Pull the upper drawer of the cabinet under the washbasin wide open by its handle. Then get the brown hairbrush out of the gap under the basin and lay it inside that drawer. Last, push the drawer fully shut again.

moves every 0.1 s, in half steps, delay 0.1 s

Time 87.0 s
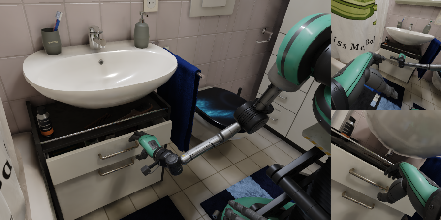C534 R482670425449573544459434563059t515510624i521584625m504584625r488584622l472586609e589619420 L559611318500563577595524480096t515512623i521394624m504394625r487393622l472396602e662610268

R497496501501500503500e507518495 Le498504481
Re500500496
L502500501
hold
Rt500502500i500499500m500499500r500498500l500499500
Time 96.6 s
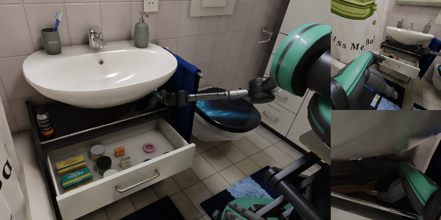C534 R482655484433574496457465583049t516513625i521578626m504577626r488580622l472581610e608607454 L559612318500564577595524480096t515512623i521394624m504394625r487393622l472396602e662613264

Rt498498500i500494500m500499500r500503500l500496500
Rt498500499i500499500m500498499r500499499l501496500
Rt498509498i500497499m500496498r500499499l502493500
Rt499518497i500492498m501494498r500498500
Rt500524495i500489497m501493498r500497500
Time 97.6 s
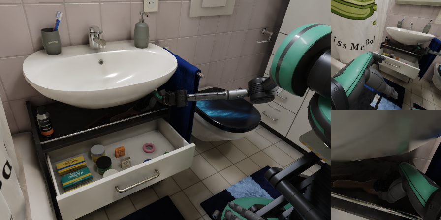C534 R482654484434575497457465583040t517516624i521570625m504572625r488576622l471573610e607607454 L559612318500564577595524480096t515512623i521394624m504394625r487393622l472396602e662613264

R514490494500506504500
R525480494502510510500t500523495i499487497m500491498r500497499l502493499
R531468495505512513500e538520467
R534464494503510512500e540514473
R535462492504506511500e540508477
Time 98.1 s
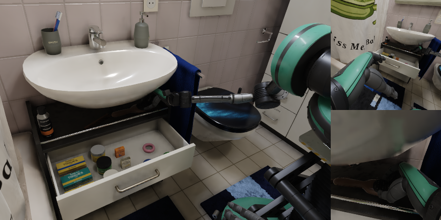C534 R487650483429570503464461585036t517517624i521568625m504569625r488573621l470568609e612610450 L559612318500564577595524480096t515512623i521394624m504394625r487393622l472396602e662613264

R533468487503502508500t499525495l503498500e540504482
R529472476502500505500e537498487
R523480467
R517488460500498500500
R512498452502496496500
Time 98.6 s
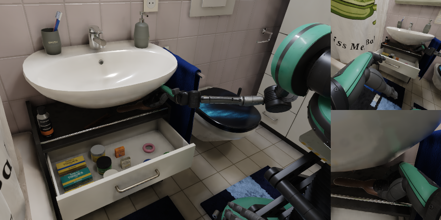C534 R494643477426567505468458585036t517517625i521568625m504569626r488573621l470568610e622611446 L559612318500564577595524480096t515512623i521394624m504394625r487393622l472396602e662612264

R507502448503494495500
R504506442503494495500
R502510436503496493500e503506490
R500520427503496488500
R497530423505494485500t498524494r500499501l504498500
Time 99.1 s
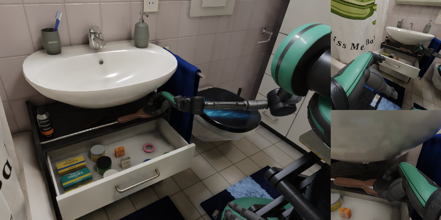C534 R496644463429571504462458582036t517517625i521568625m504569626r488573621l470568610e625612442 L559612318500564577595524480096t515512623i521394624m504394625r487393622l472396602e662613264

R494540426503496484500
R491542436503496484500
R492534452502498486500r500498500e478512491
R496522467503498490500e484506497
R497510483e492502498
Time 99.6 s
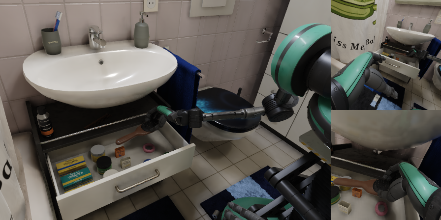C534 R495654447439579505455460580036t517517625i521568625m504570626r488573622l471568610e621616438 L559612318500564577595524480096t515512623i521394624m504394625r487393622l472396602e662613264

hold
hold
hold
R501512503500504496500
R499528506498506490500
R497550510498512486500
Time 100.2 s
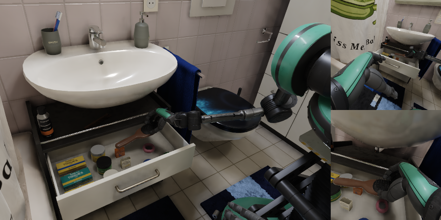C534 R495657446442581506454462580036t517517625i521568625m504570626r488573622l471568610e619616438 L559612318500564577595524480096t515512623i521394624m504394625r487393622l472396602e662612264

R497566512498516481500t497525494r500497499l504497499
R497572510498514481500e462516482
R497568505498510486500e467512486
R499562502500506491500e474510485
R498556499500504496500e479510483
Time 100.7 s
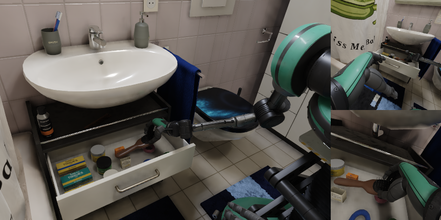C534 R494673448454588510458469585036t517517625i521568625m504569626r488573621l471568609e611620433 L559612318500564577595524480096t515512623i521394624m504394625r487393622l472396602e662613264

R500546500e485506486
R502534501e489504490
R502524501e494502495
R503520504
R501512503
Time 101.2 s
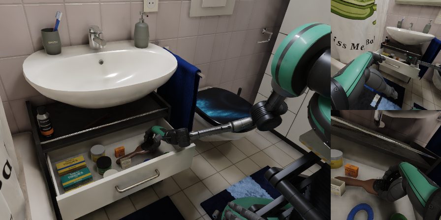C534 R494684449455589510459469586036t517518625i521568625m504569626r488573621l470568609e608622430 L559612318500564577595524480096t515512623i521394624m504394625r487393622l472396602e662612264

hold
R500500500
hold
Rt497519496i500491498m500494498r500499500l502498500
Rt499506499i500497499m500498499l501500500
Rt500499500i500501500m500501500r500501500l500501500
Rt500499500m500501500l500502500
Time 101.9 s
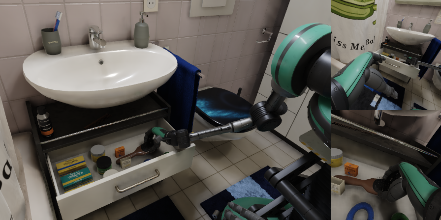C534 R494685449455589510459469586038t517516625i521568625m504570625r487573622l469568609e607622430 L559612318500564577595524480096t515512623i521394624m504394625r487393622l472396602e662612264

Rt500499500i500502500m500502500r500502500l501503500
Rt500498500i500503500m500502500r500503500l501503500
Rt500495500i500507500m500507500r500506500l500506500
Rt499493500i500511500m500510500r500508500l502512500
Rt499497500r500505500
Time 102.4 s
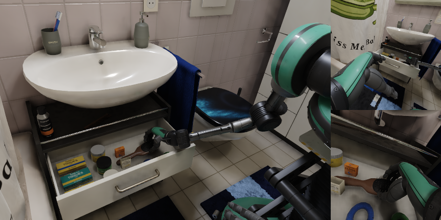C534 R494685449455589510459469586048t517512625i521575625m504576626r487578622l470574610e607622430 L559612318500564577595524480096t515512623i521394624m504394625r487393622l472396602e662612264

Rt499501500l502507500
R500496500l501504500
R504482500
R510466498
R514448498
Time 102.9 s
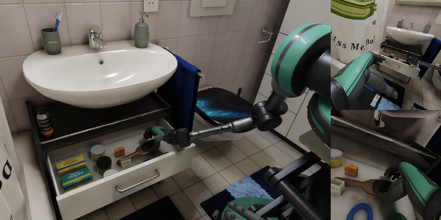C534 R495682449455589511459469586055t516511625i521581625m504582626r487582622l472585610e608622430 L559612318500564577595524480096t515512623i521394624m504394625r487393622l472396602e662612264

R519436493501502498500
R525432472504502497500e530494506
R532434449506502496500
R537434429512504494500e526502484
R541434415514504494500e514498494
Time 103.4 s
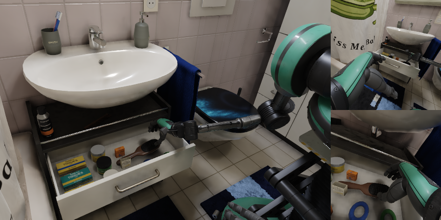C534 R501667442457589514459468585055t516511625i521581625m504582626r487582622l472585610e615620431 L559612318500564577595524480096t515512623i521394624m504394625r487393622l472396602e662613264

R545444406519504493500e507502490
R549460399522504495500e496504489
R551492396529504496500e485510480
R551518396534504499500e471512477
R547546403537504502500e463518466
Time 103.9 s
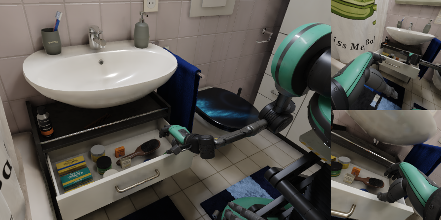C534 R514657419462586533461453579055t516511625i521581625m504582626r487582622l472585610e616621428 L559612318500564577595524480096t515512623i521394624m504394625r487393622l472396602e662612264

R540562413539502503500e463520449
R529580432535500501500e466520437
R517586451530498499500e466514437
R507576472520498496500
R501552489511498496500
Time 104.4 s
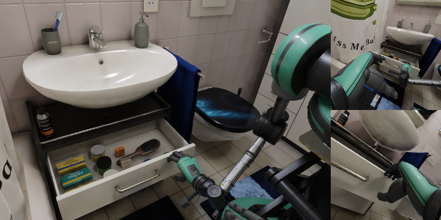C534 R522675402462572558463430561055t516511625i521581625m504582626r487582622l472585610e608625415 L559612318500564577595524480096t515512623i521394624m504394625r487393622l472396602e662613264

R499526497
R500508500
hold
hold
R492502512
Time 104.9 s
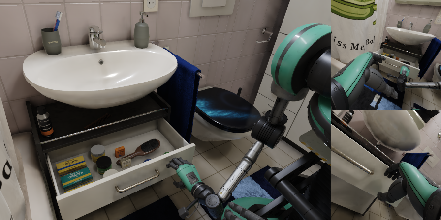C534 R522680402462571560462429559055t516511625i521581625m504582626r487582622l472585610e605626411 L559612318500564577595524480096t515512623i521394624m504394625r487393622l472396602e662612264

R487506523
R480508532
R476506540498500499500
R468504551
R461504563
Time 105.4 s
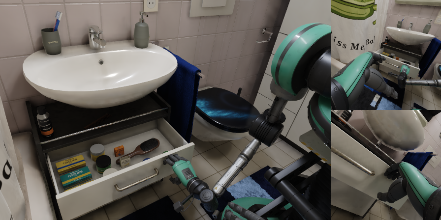C534 R517681408462571560462429560054t516511625i521581625m504580625r487582622l472585610e603626414 L559612318500564577595524480096t515512623i521394624m504394625r487393622l472396602e662612264

R454502571
R454502573m500503500
R453500575
R453500575
R454500573
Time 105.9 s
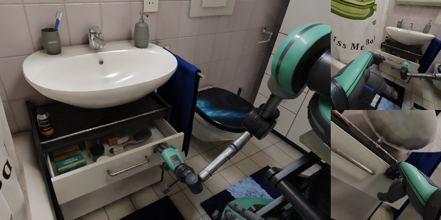C534 R507681426462571560462429560054t516511625i521581625m504580625r487582622l472585610e599624421 L559612318500564577595524480096t515512623i521394624m504394625r487393622l472396602e662612264

R457500570m501504501
R460500565
R462500560
R465500554m500504500
R468500547
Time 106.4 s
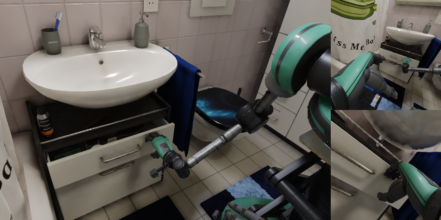C534 R496681442463571560462429560055t516511625i521581625m504581625r487582622l472585610e593622427 L559612318500564577595524480096t515512623i521394624m504394625r487393622l472396602e662612264

R473500542
R475498537
R480498532
R482500529
R485500522
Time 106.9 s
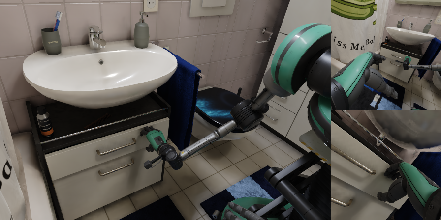C534 R490681451463571560462430560055t516511625i521581625m504582625r487582622l472585610e589621429 L559612318500564577595524480096t515512623i521394624m504394625r487393622l472396602e662612264

R490500515
R495498506m500498500
R498498504m500497500
hold
hold
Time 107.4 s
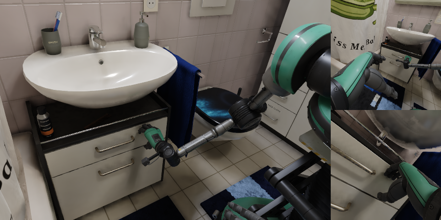C534 R488681454463571559462430560055t515511625i521581625m504583625r487582622l472585610e587620430 L559612318500564577595524480096t515512623i521394624m504394625r487393622l472396602e662612264

R509496486
R518490471e515502505
R531482450
R540474440
R545468431
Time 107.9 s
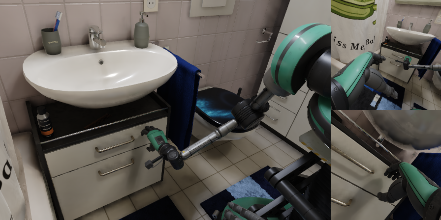C534 R493679447462571559462430560055t515511625i521581625m504582625r487582622l472585610e590621430 L559612318500564577595524480096t515512623i521394624m504394625r487393622l472396602e662613264

R544462432
R535466446
R525478463
R511488481
hold
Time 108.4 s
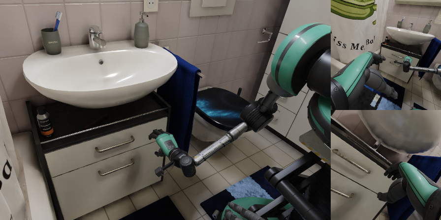C534 R502671433462571559461430560055t515511625i521581625m504582625r487582622l472585610e599622429 L559612318500564577595524480096t515512623i521394624m504394625r487393622l472396602e662613264

hold
hold
hold
hold
hold
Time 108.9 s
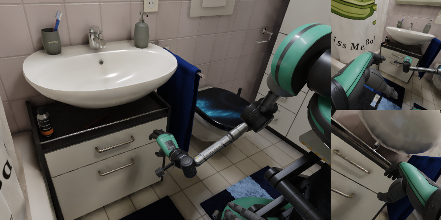C534 R502671433462571559461430560055t515511625i521581625m504582625r487582622l472585610e599622429 L559612318500564577595524480096t515512623i521394624m504394625r487393622l472396602e662613264

hold
hold
hold
hold
hold
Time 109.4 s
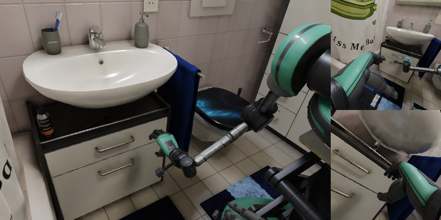C534 R502671433462571559461430560055t515511625i521581625m504582625r487582622l472585610e599622429 L559612318500564577595524480096t515512623i521394624m504394625r487393622l472396602e662613264

done
